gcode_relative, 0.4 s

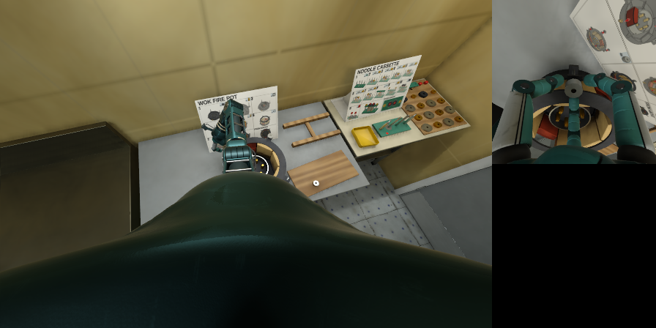R 535 99 135, 1 0 -100, 57 -82 0, 38, tips 0 -28 152, 23 13 152, -24 14 153. Base. Camera 90 -1 911, 41 -1 -91, -2 -100 0

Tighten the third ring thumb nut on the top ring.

G91 G1 X0.4 Y-0.4 Z-0.3 A-0.1 B0.0 C-32.5 S9.9
M100 (thumb) 0.0 10.5 -4.1
M100 (index) -12.2 -6.4 -5.7
M100 (middle) 13.0 -7.3 -6.9
